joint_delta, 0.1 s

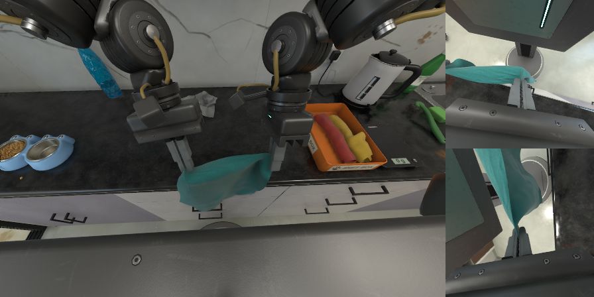R joints 126 24 -95 134 -56 53 124, 266 -123 237, -43 0 -90, 90 0 -43, 2. L joints 136 20 -108 131 -32 48 41, 267 63 250, -43 -17 -89, -4 98 -17, 2. Torso joints 687. Base. Head -3 56. Camera 121 -4 521, 56 -3 -83, -5 -100 0

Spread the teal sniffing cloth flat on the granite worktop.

R468494485516503453505498 L477485474515506456488498 B500500500
